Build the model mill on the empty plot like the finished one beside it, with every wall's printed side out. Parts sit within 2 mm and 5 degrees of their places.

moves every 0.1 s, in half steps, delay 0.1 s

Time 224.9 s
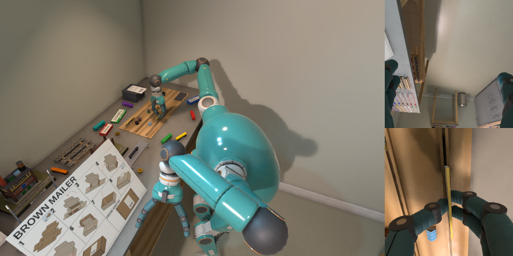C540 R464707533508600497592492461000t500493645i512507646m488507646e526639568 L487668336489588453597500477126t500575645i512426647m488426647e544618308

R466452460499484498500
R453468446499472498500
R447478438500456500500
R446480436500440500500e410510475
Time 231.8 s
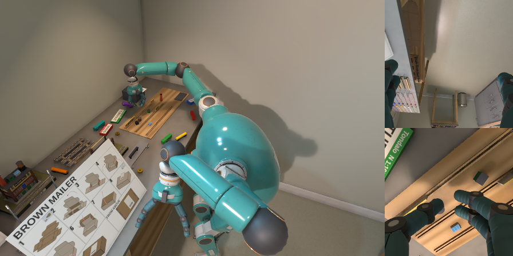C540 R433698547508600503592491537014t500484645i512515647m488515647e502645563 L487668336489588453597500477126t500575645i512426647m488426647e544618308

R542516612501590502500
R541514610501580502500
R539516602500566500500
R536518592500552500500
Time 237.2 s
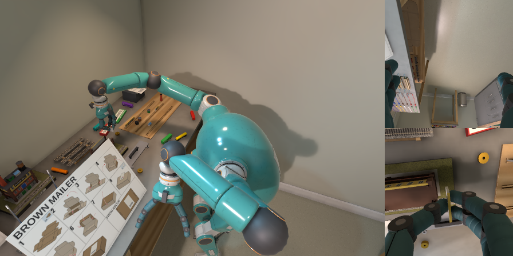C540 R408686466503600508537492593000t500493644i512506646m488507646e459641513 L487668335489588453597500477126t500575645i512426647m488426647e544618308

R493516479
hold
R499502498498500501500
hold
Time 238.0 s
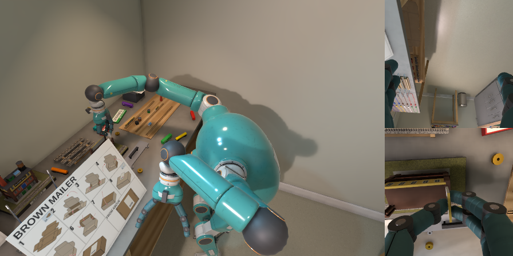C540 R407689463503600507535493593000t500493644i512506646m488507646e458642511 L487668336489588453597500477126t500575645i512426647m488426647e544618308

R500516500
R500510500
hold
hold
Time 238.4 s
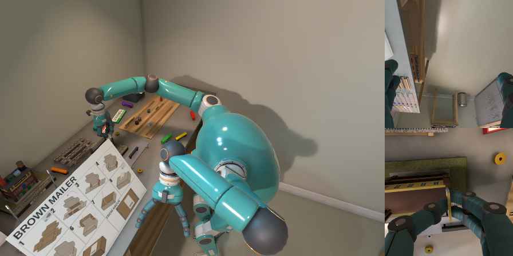C540 R407691463503600508536492593000t500493644i512506646m488507646e458643511 L487668336489588453597500477126t500575645i512426647m488426647e544618308

R499502498
R499508498
R499514498
R499520498
R499526498t500519490i500483492m500484493
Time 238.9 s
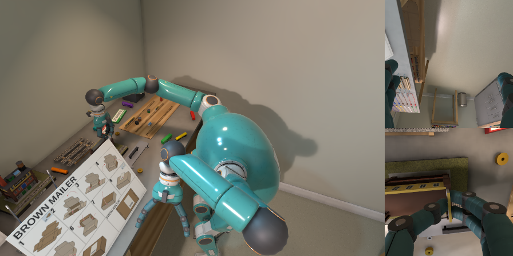C540 R407694462503600508536492593000t500493644i512506646m488507646e458644511 L487668336489588453597500477126t500575645i512426647m488426647e544618308

R499520498t500507497i500494498m500494498
R499508498t500499500i500501500m500501500
Rt500498500i500502500m500502500
R500502500t500497499i500503499m500503499
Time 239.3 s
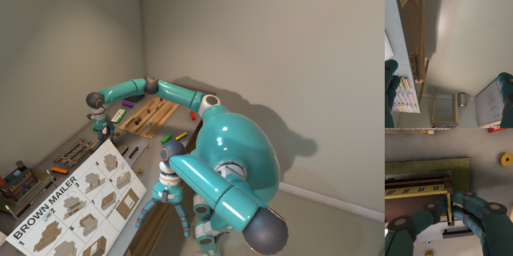C540 R407696462503600508536492593001t500491645i512508647m488509647e458645511 L487668336489588453597500477126t500575645i512426647m488426647e544618308

Rt500496499i500503499m500504499
Rt500494501i500507500m500506500
Ri500505500
R500490500t500497501m500503501
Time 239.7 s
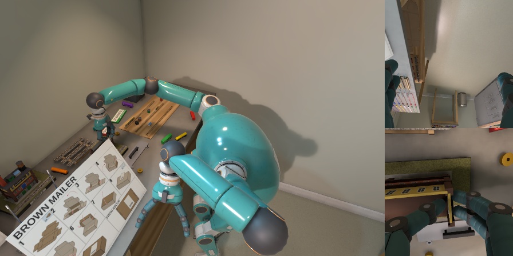C540 R407696462503600508536492593011t500485645i512514646m488514646e458645511 L487668336489588453597500477126t500575645i512426647m488426647e544618308

R500474500i500501500
R507462512500502500500
R519458533500506500500
R531470563500514500500
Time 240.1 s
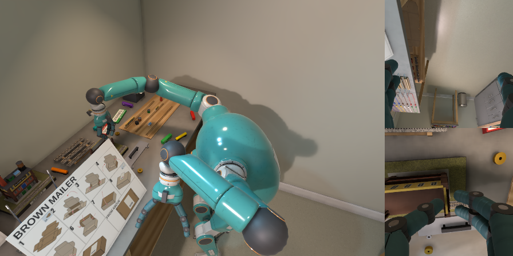C540 R409689465503600508538492592013t500484645i512515646m488515647e459642514 L486668335489588453597500477126t500575645i512426647m488426647e544618308

R546490589500524500500
R554506608500536500500
R556514611499548498500
R557520610499556498500
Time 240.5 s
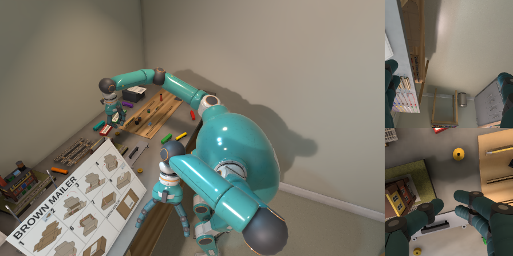C540 R419689487505600506561492579013t500484645i512515646m488515647e470642536 L487668336489588453597500477126t500575645i512426647m488426647e544618308

R556520608499558498500
R556520608499558498500
R556520608502558499500e587496573
R556520608502560499500e588496563
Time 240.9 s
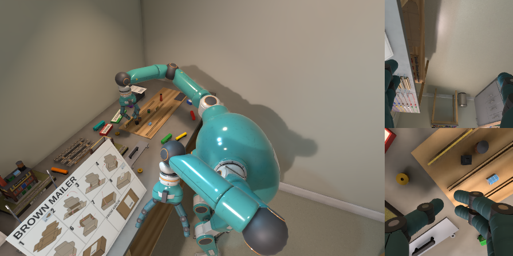C540 R431694511507600503589492546013t500484645i512515646m488515647e487642554 L487668336489588453597500477126t500575645i512426647m488426647e544618308

R556520608499560498500e593496555
R555522609499558498500
R556518611500560500500
R555518607500558500500
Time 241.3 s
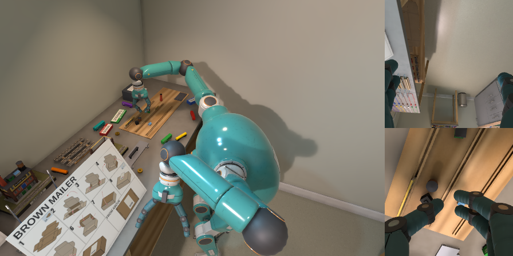C540 R443698535508600499600492502013t500484645i512515646m488515647e508642565 L487668336489588453597500477126t500575645i512426647m488426647e544619308

R554520605502556499500
R548520594502548499500
R541520580500538500500
R533522562500524500500
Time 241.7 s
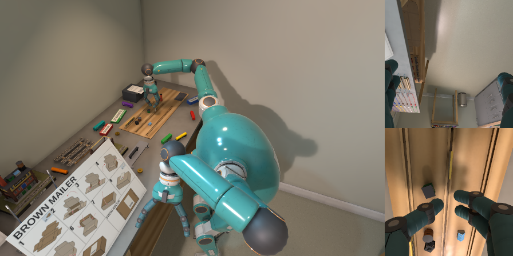C540 R454703555507600496594492466013t500484645i512515646m488515647e524641568 L487668336489588453597500477126t500575645i512426647m488426647e544619308

R522526543502514499500
R511522524
hold
R501502502500500500500
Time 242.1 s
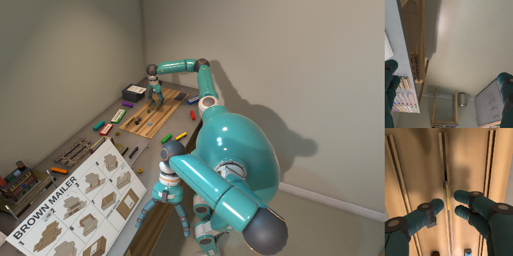C540 R457707562508600496591492460013t500484645i512515646m488515647e527640569 L487668336489588453597500477126t500575645i512426647m488426647e544619308

hold
hold
R499506498
R499518498500498500500
R499528498
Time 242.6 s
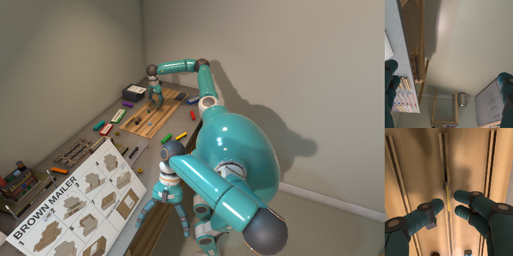C540 R457708562508600496591492460013t500484645i512515646m488515647e527641569 L487668336489588453597500477126t500575645i512426647m488426647e544619308

R500532500
R500524500
R500512500
hold
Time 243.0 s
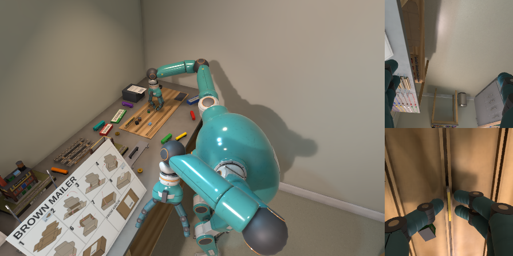C540 R457713561508600496592491461013t500484645i512515646m488515647e526641569 L487668336489588453597500477126t500575645i512426647m488426647e544619308

Rm500499500
R500500500499500498500t500505500i500496500m500495500
hold
Ri500496500m500494500
Rt500505500i500496500m500494500
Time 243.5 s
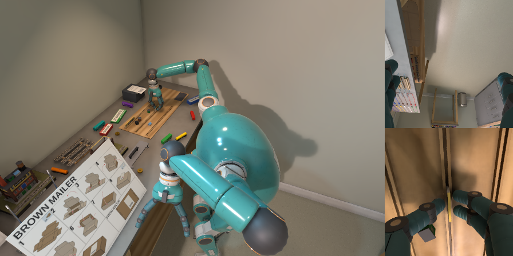C540 R457714561508600496591491461006t500488645i512512646m488511647e526641569 L487668336489588453597500477126t500575645i512426647m488426647e544619308

Rt500505500i500496500m500494500
Ri500496500m500495500
Rt500499500i500495500m500499499
Rt500507497i500496498m500493497
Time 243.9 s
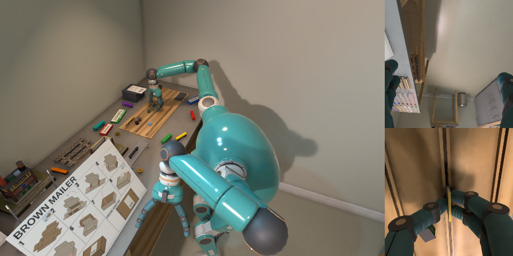C540 R457713561508600496591491461000t500491646i512509647m488508648e526641569 L487668336489588453597500477126t500575645i512426647m488426647e544619308

R500500500t500518491i500488494m500486493
Rt500527484i500482490m500479489
Rt500527483i500481490m500478488
R500490500i500480489
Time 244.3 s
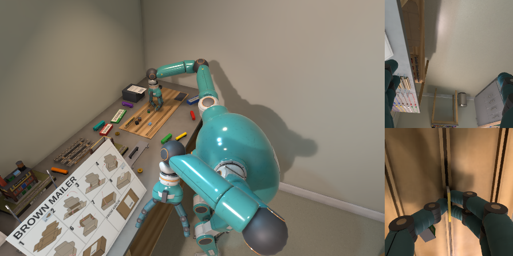C540 R457713561508600496591491461000t500493645i512507646m488507647e526641569 L487668336489588453597500477126t500575645i512426647m488426647e544619308

R500474500m500477488
R498456492
R490442478
R474448450500506500500
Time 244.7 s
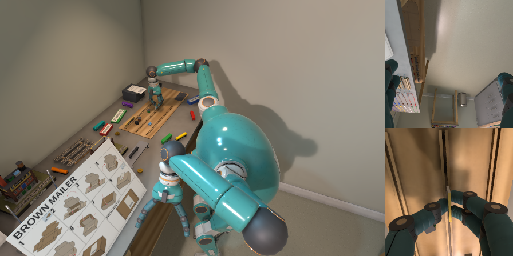C540 R456706560508600496591491461000t500493645i512507646m488506647e526640569 L487668336489588453597500477126t500575645i512426647m488426647e544619308

R458462418500514500500
R449474398500520500500
R445478391500528500500
R445480386500538500500e418502477
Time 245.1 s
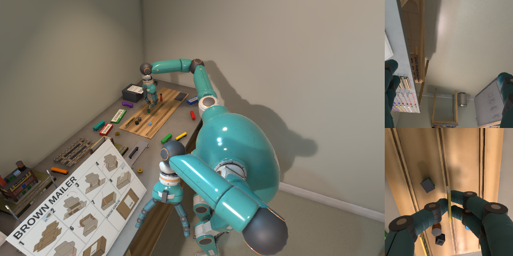C540 R447698542507600495586491450000t500493645i512507646m488506647e513642566 L487668336489588453597500477126t500575645i512426647m488426647e544618308

R446480388500544500500e419496470
R445480391501548502500
R444482389501550502500
R446480392501548502500
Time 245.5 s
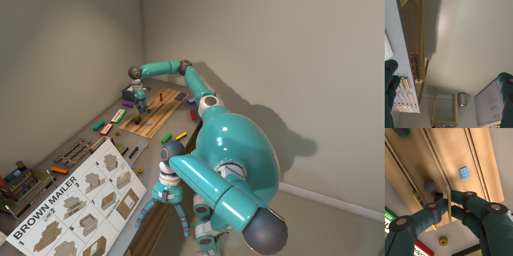C540 R436694517505600494565492425000t500493645i512507646m488506647e495641559 L487668336489588453597500477126t500575645i512426647m488426647e544619308

R447480390500548500500
R446480388500550500500
R446480388500550500500e426486425
R444480389501550502500e433482418
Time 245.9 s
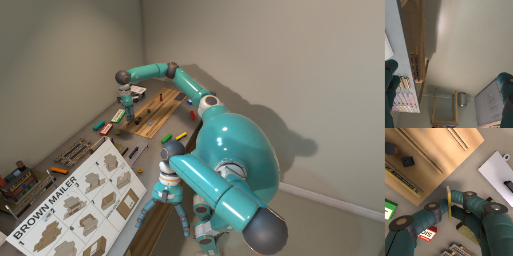C540 R424690493503600493534493406000t500493645i512507646m488506647e477640544 L487668336489588453597500477126t500575645i512426647m488426647e544618308

R444482389499550503500
R446486388501550502500
R446486388501548502500
R447490390500546500500
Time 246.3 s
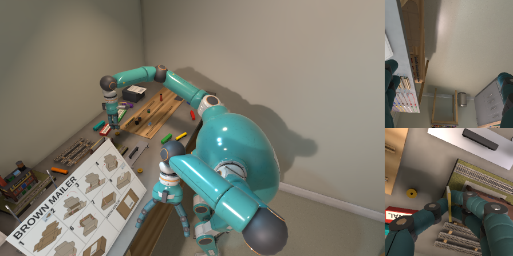C540 R413686468500600494498494400000t500493645i512507646m488506647e464637522 L487668336489587453597500477126t500575645i512426647m488426647e544618308

R447492394500540500500
R454496406499532503500
R461500419499524503500
R469508441501516502500
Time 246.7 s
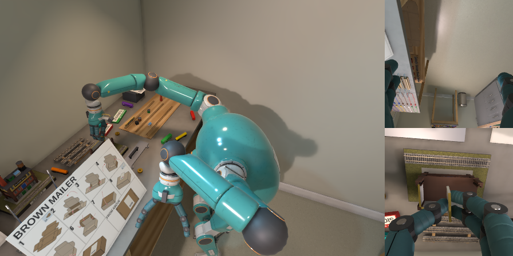C540 R402684446499600494470494405000t500493645i512507646m488506647e457638498 L486668335489588453597500477126t500575645i512426647m488426647e544618308

R480520461501508502500
R488520479
hold
R500500500498500501500
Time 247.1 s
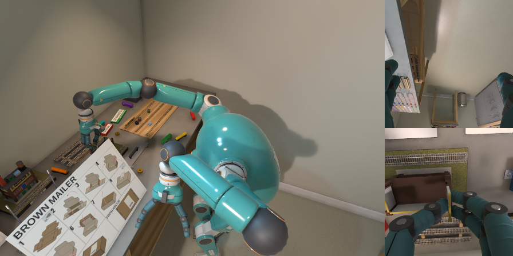C540 R398688439498600494465494406000t500493645i512507646m488506647e456640491 L486668336489588453597500477126t500575645i512426647m488426647e544619308

hold
R500500500
R500506500
R500512500498500501500
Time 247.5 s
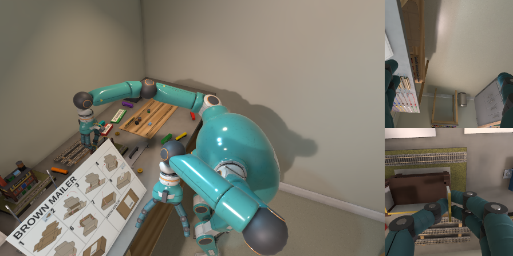C540 R398688439498600494465493407000t500493645i512507646m488506647e456640491 L487668336489588453597500477126t500575645i512426647m488426647e544619308

R501514502
R501514502496498500500
R500510500
R500506500
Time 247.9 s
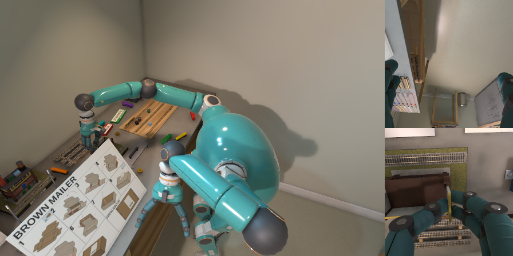C540 R399691439497600491466491406000t500493645i512507646m488506647e456641494 L487668336489588453597500477126t500575645i512426647m488426647e544619308

hold
hold
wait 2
R500502500
R498508501
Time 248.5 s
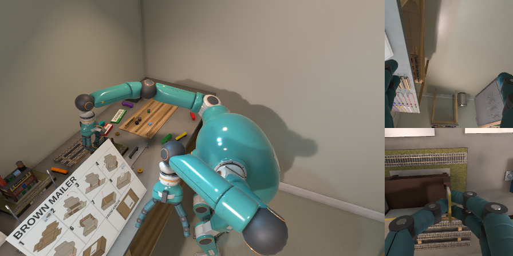C540 R399691439498600491466491406000t500493645i512507646m488506647e456641494 L487668336489588453597500477126t500575645i512426647m488426647e544619308

R499514503
R498522501
R500524500t500520489i500484492m500483491
R500518500t500507497i500494498m500494498
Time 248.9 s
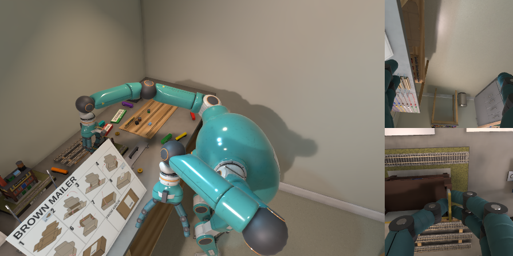C540 R398695439498600491466491406000t500493645i512507646m488506647e456643495 L487668336489588453597500477126t500575645i512426647m488426647e544619308

R500508500t500499500i500501500m500501500
Rt500498500i500502500m500502500
Rt500497500i500503500m500503500
Rt500497500i500504500m500504500
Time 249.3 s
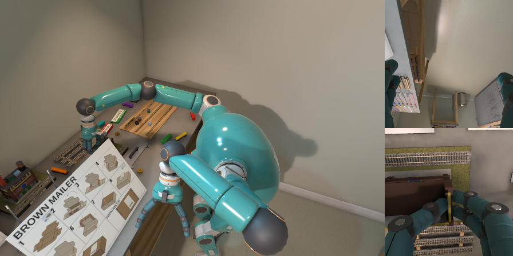C540 R398696439497600491466491406001t500490645i512509646m488509647e455644495 L487668336489588453597500477126t500575645i512426647m488426647e544619308

Rt500493500i500506500m500507500
Rt500495500i500504500m500505500
R500500500
R500492500i500501500
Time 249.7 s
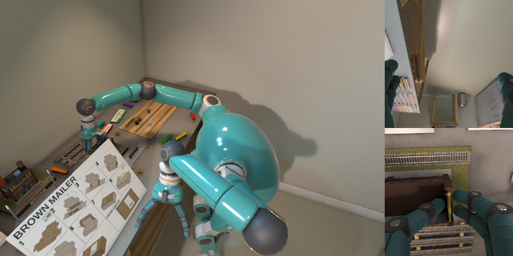C540 R398696439498600491466491406013t500485645i512514646m488514647e455644495 L487668336489588453597500477126t500575645i512426647m488426647e544619308

R500476500
R504462516501498502500
R513458543501492502500
R522468575500480500500
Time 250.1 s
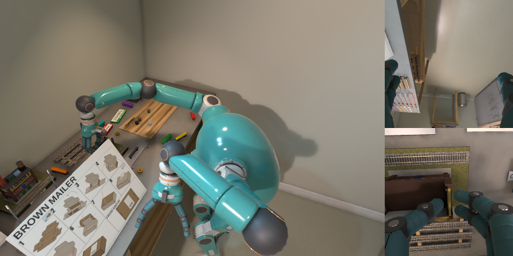C540 R399691442497600492467491406013t500484645i512515646m488515647e457640499 L487668335489588453597500477126t500575645i512426647m488426647e544619308

R529486605499464498500
R534498621501448497500
R534502626500438500500
R536510625500432500500e543506602
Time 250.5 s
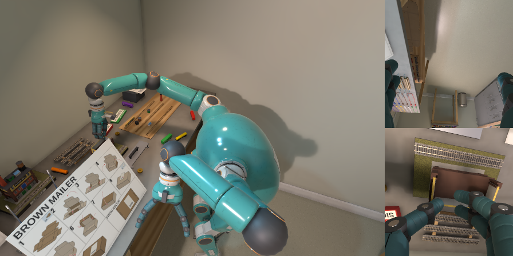C540 R405688465500600491498491400013t500484645i512515646m488515647e463640522 L486668336489588453597500477126t500575645i512426647m488426647e544619308

R535518623502430499500e546508589
R534526621501430497500e548514581
R534534621501430497500
R534536618500428500500
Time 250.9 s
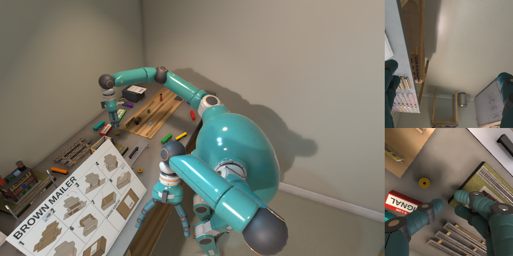C540 R413692492504600492547491412013t500484645i512515646m488515647e473643541 L487668336489588453597500477126t500575645i512426647m488426647e544618308

R533540617500428500500
R528534603500436500500
R526534591502446499500
R521534571502458499500
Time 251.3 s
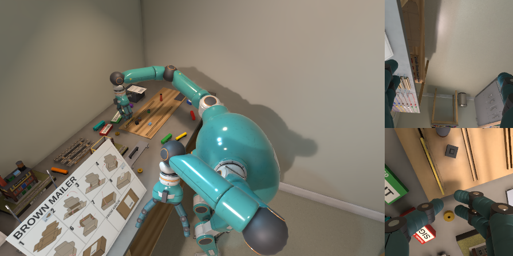C540 R419700516507600495584491446013t500484645i512515646m488515647e484646553 L487668336489588453597500477126t500575645i512426647m488426647e544618308

R513534548499476498500
R506526527500488500500
R501512511
hold
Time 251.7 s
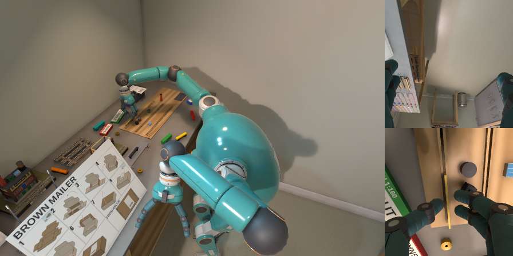C540 R422706525508600496591491460013t500484645i512515646m488515647e487648556 L487668336489588453597500477126t500575645i512426647m488426647e544618308

hold
R501512497
R501524497
R500534500
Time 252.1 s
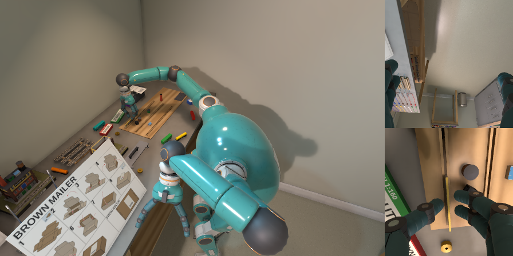C540 R422708525508600496591491460013t500484645i512515646m488515647e487649556 L487668336489588453597500477126t500575645i512426647m488426647e544618308

R500532500
R500520500
hold
hold
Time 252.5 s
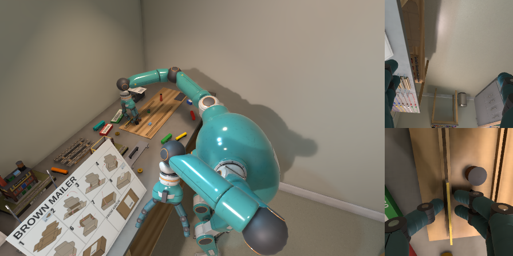C540 R422713525508600496591491460013t500484645i512515646m488515647e487650556 L487668336489588453597500477126t500575645i512426647m488426647e544618308

R500500500t500504500i500496500m500494499
Rt500505500i500495500
Rt500505500m500494499
Rt500505500i500495500m500495500
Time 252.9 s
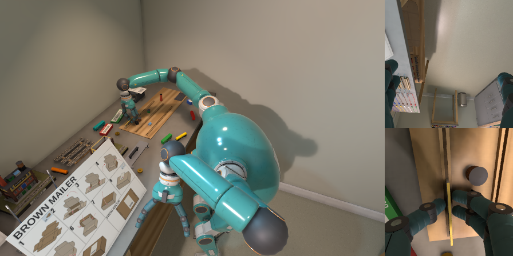C540 R422713525508600496591491460005t500489645i512511647m488510646e487650556 L487668336489588453597500477126t500575645i512426647m488426647e544618308

Rt500505500i500495500m500496500
Rt500505500i500495500m500496500
Rt500504498i500497499m500496499
Rt500515492i500489494m500488494
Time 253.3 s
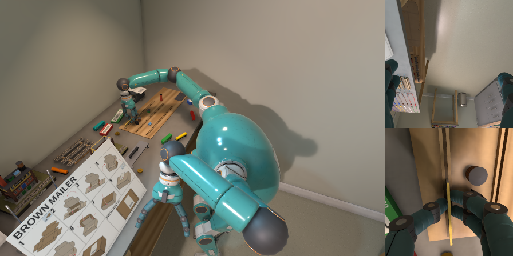C540 R422713525508600496591491460000t500491646i512508647m488508647e487650556 L487668336489588453597500477126t500575645i512426647m488426647e544618308

Rt500524485i500482490m500481490
Rt500526483i500480489m500479488
Rt500526484m500479489
Ri500480489
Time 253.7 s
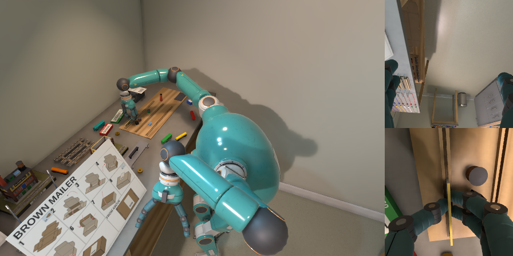C540 R422713525508600496591491460000t500493645i512507646m488507646e487650556 L487668336489588453597500477126t500575645i512426647m488426647e544618308

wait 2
R500484500
R499466498
R498448488e498476492
R496440472e490476487
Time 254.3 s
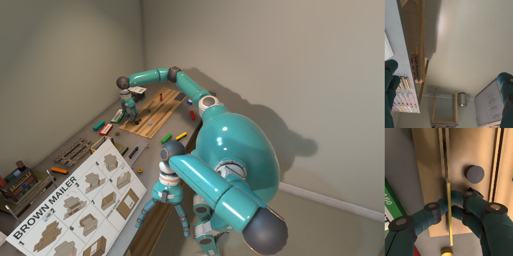C540 R422708525508600496591491460000t500493645i512507646m488507646e487648555 L487668336489588453597500477126t500575645i512426647m488426647e544618308

R489440440e471482473
R480450408499498498500
R477456389
R476458385500498500500
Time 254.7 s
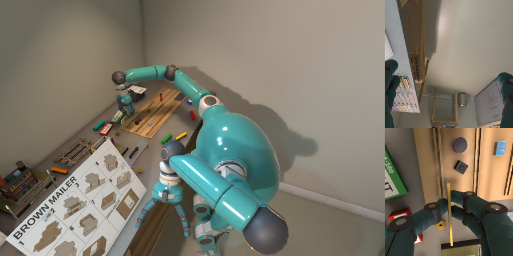C540 R419696509509600496592490461000t500493645i512507646m488507646e478645547 L487668336489588453597500477126t500575645i512426647m488426647e544618308

R478460384500498500500
R477464386498498501500
R476470385498496501500
R476476385e453482409
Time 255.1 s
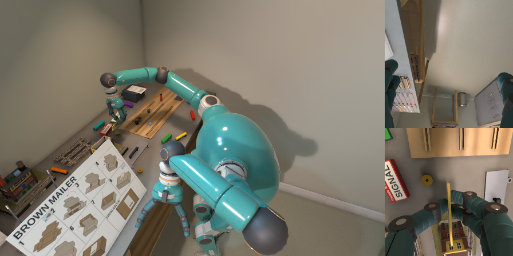C540 R414688484509600496592490463000t500493645i512507646m488507646e466642530 L487668336489588453597500477126t500575645i512426647m488426647e544618308

R477482386500498500500
R479488390500498500500
R481496405500498500500
R484502422498498501500t500525485m500478488
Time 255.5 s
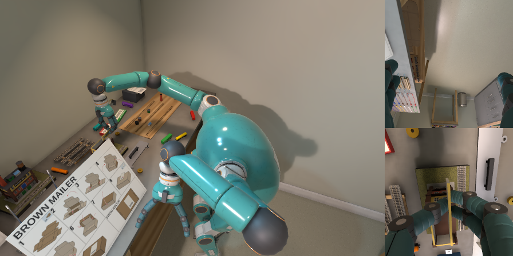C540 R410685460509599496593490465000t500493645i512507646m488507646e459640510 L487668336489588453597500477126t500575645i512426647m488426647e544618308

R488512447498498501500
R495520466
R497516486
hold
